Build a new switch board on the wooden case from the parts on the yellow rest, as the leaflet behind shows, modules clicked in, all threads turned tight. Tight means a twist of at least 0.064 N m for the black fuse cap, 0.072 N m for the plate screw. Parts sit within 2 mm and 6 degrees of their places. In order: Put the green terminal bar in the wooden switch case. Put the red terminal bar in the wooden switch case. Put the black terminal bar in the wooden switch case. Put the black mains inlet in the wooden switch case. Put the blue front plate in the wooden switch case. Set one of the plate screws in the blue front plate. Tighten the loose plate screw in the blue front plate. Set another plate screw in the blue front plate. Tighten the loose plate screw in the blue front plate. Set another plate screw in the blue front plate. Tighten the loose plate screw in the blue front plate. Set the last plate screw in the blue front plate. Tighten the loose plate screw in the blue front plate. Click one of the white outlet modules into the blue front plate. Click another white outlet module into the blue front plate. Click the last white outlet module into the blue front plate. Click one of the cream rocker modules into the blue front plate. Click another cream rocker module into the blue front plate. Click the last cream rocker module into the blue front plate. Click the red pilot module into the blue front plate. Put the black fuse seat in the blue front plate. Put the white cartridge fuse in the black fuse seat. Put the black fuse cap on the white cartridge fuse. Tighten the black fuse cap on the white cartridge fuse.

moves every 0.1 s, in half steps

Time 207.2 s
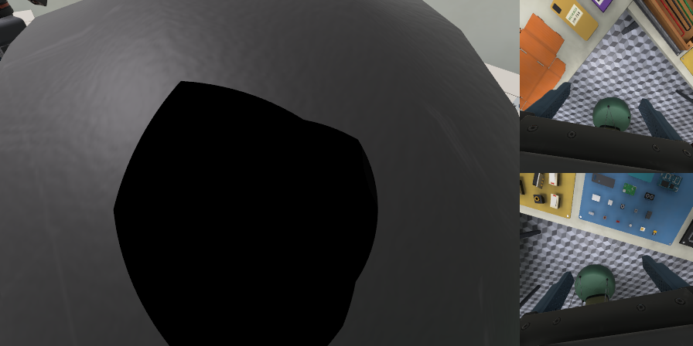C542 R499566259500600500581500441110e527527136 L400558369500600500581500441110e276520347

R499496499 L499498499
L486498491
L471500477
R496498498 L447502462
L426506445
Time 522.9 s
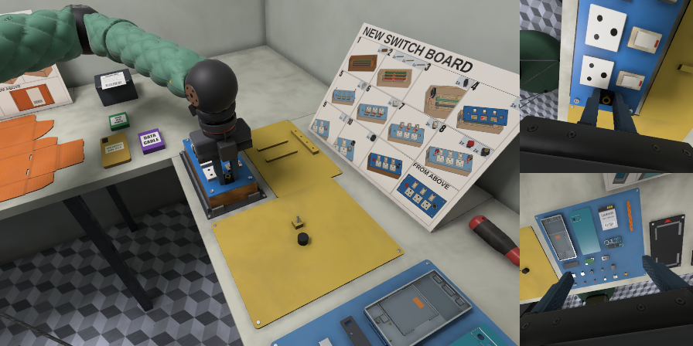C542 R563567259500600500542500409110e528528139 L477610367500600500591500542021e383552450

hold
hold
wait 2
L496496499
hold
hold
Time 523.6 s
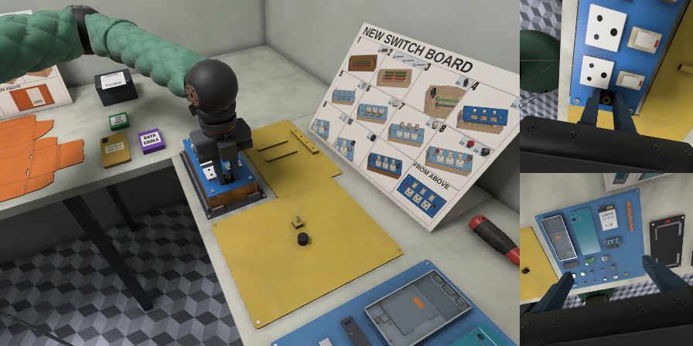C542 R563567259500600500542500409110e528528138 L477610367500600500591500542021e383552450

hold
hold
L498496499500500500510
L498496499500500500506
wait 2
L500486500
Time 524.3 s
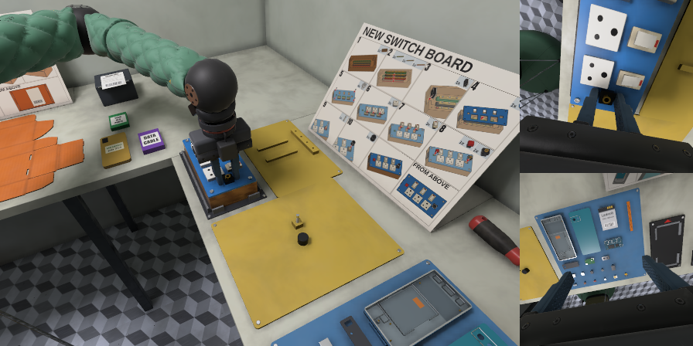C542 R563567259500600500542500409110e528528138 L477610367500600500591500542027e383552450

L503468499
L520458484
L550460465
L578472446500502500488
L596484436e629504462
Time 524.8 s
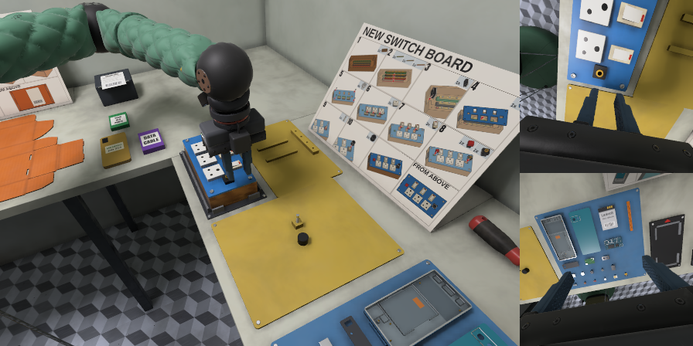C542 R563566259500600500542500409110e528528138 L487602361500600500591500542019e396551448

L602496432
L597504434
L584516442
L566532455
L541544472
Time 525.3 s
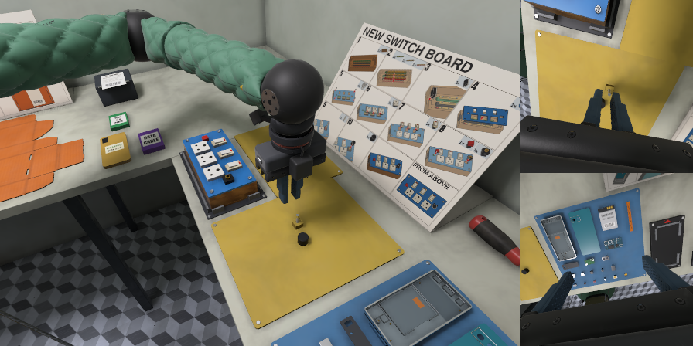C542 R564567259500600500542500409110e528528139 L511605345499600500591500542015e424554436

L517546489
L503534497
L497516501
hold
L497498501
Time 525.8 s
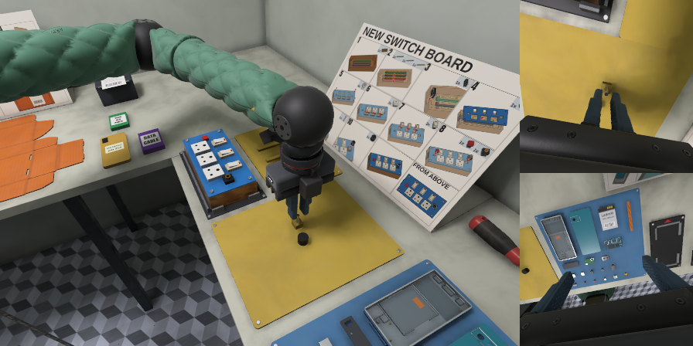C542 R563567259500600500542500409110e528528138 L513613343500600500591500541015e426558434

hold
hold
hold
L497498503
hold
hold
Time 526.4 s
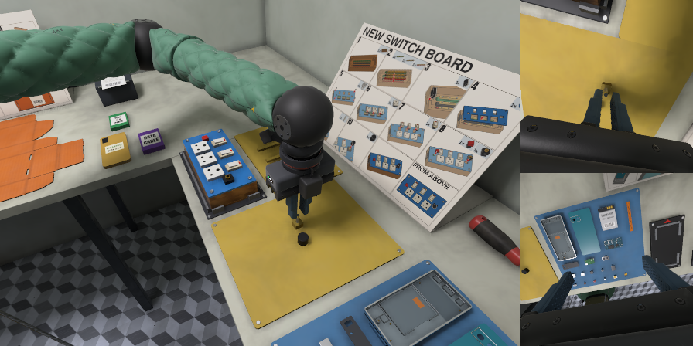C542 R563567259500600500542500409110e528528138 L513613344500600500591500541015e426558435

hold
L496500501
L496504501
L496508499
L498512499
hold
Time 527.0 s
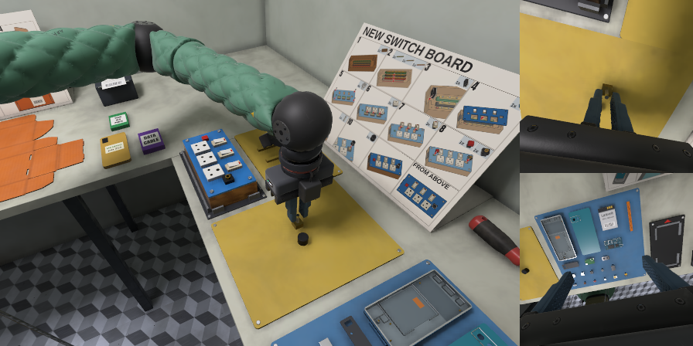C542 R563567259500600500542500409110e528528138 L513615343500600500591500541015e426559434

L497502501500500500485
hold
hold
hold
L497494501
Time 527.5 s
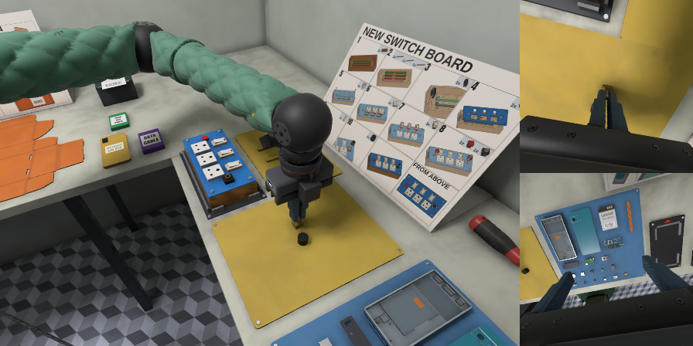C542 R563567259500600500542500409110e528528138 L513615344500600500591500541005e426559434

L497474501
L495452502
L487428508
L470416519
L443422537e451462532
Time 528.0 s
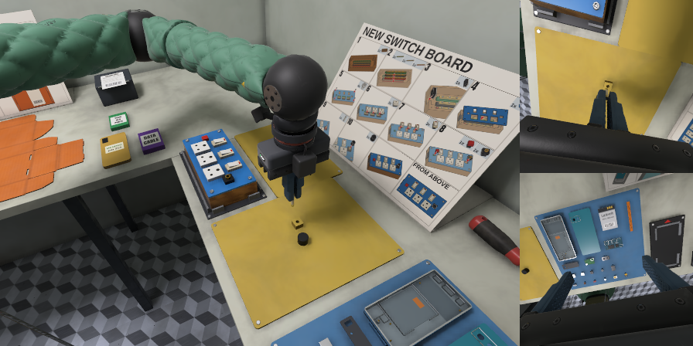C542 R564567259500600500542500409110e528528138 L511602345500600500591499542005e423553437

L413448555e420470542
L397472566e392480549
L388490571
L396500568
L408506557
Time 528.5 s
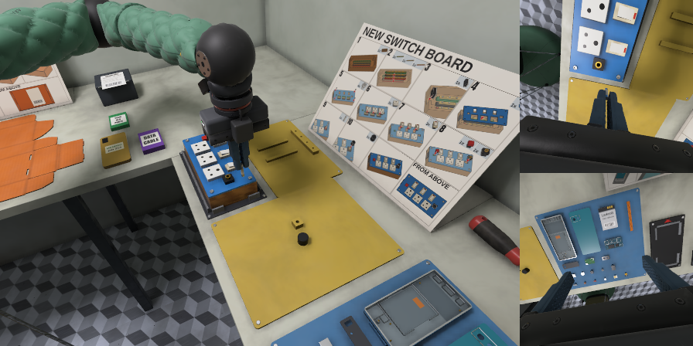C542 R563566259500600500542500409110e528528138 L484596363501600500591499541005e395547448

L436516539
L464522524
L487518508
L495508502
hold
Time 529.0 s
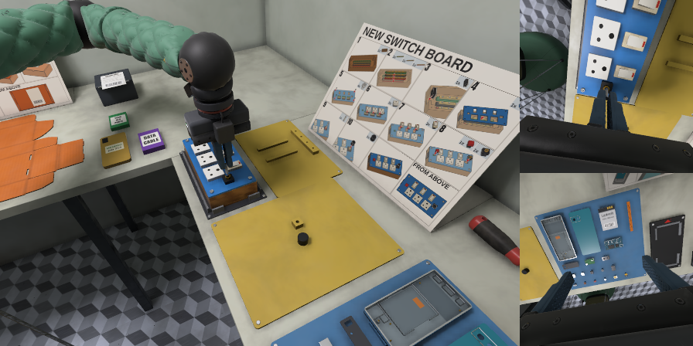C542 R564567259500600500542500409110e528528138 L477600367500600500591500541005e383548451

L498496499
hold
hold
hold
L499498497
hold
